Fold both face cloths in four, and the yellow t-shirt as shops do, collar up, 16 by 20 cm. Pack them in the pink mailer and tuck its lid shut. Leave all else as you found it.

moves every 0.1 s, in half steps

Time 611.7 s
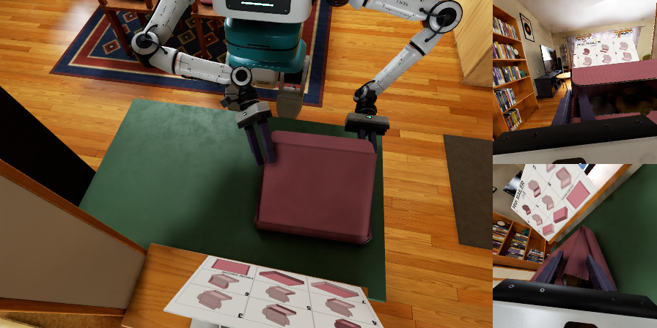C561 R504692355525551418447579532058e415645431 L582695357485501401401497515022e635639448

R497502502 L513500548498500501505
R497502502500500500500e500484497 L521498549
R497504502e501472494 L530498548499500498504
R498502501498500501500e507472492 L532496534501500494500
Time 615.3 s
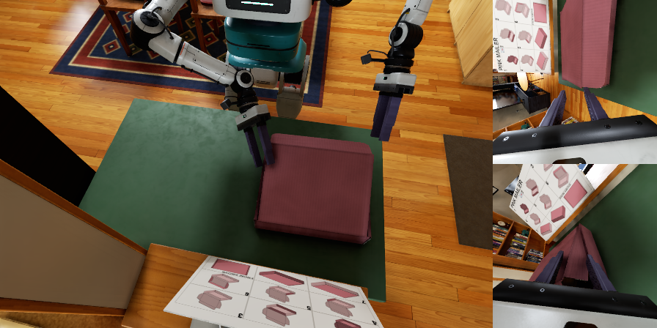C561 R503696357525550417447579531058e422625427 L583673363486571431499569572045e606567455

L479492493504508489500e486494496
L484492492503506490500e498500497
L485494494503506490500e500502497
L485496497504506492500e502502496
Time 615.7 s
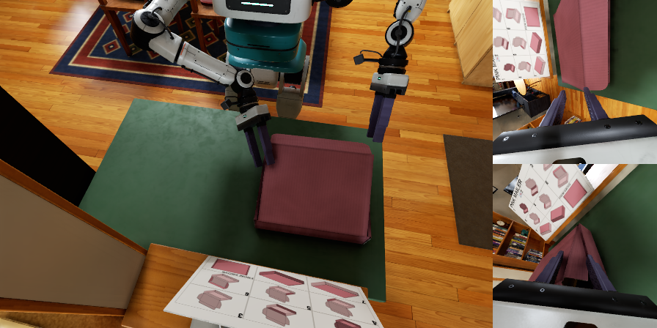C561 R503696357525550417447579532058e422625427 L578671362488574434508567574045e604566454

L488498497504506492500e502502496
L492500499503504495500e502502496
hold
hold
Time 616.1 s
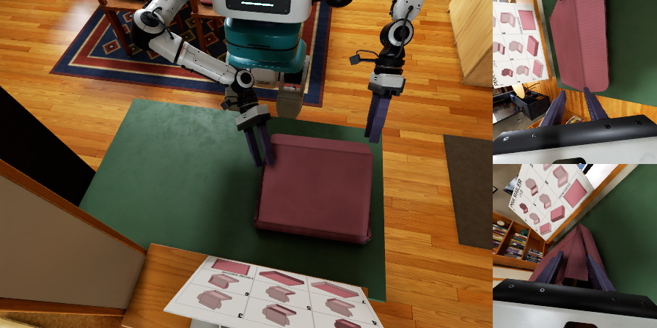C561 R503696357525550417447579532058e422625427 L576671362489576436513565575045e604566454

hold
L490504503e513510500
L478508507500500500503e527520499
L463512514e543536494
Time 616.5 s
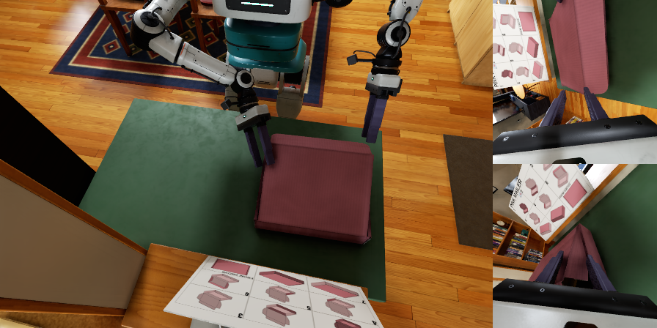C561 R503696357525550417447579532058e422625427 L574671362489576436513565575045e606568453

L449516520500500500504e554550485
L445520521e553558473
L442518518e531548462
L443518515e504528456
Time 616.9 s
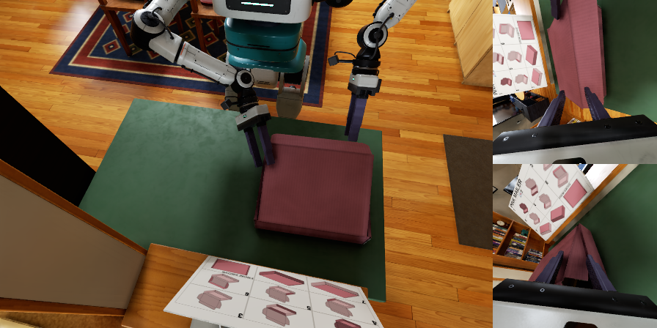C561 R503696357525550417447578532057e422625427 L563675366490576436513565575049e616579448

L443518515500500500503e486514453
L443518515e476508450
L443518515e479516448
L442518513501502502500e485528446
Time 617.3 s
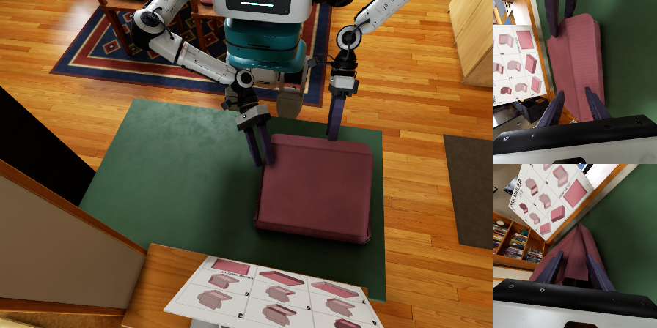C561 R503696357525550417447578532058e422625427 L550679370490576436513565575052e611582436

L442518513e478526446
L443516509e469526445
L443516505500500500500e468532444
L446516499e466530448
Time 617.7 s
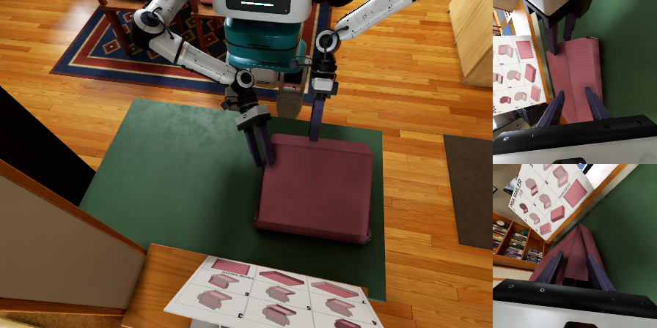C561 R503696357525550417447578532057e422625427 L539682372490577437513564575052e605588424

L452514500e462518459
L463508499e470512472
L476506499e484512482
hold
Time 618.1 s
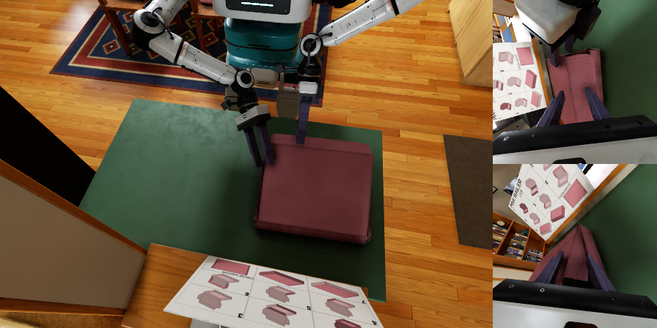C561 R503696356525550417447579532058e422625427 L529685371490577437513564576052e598591417

L497500500
hold
hold
R499498493500498500500
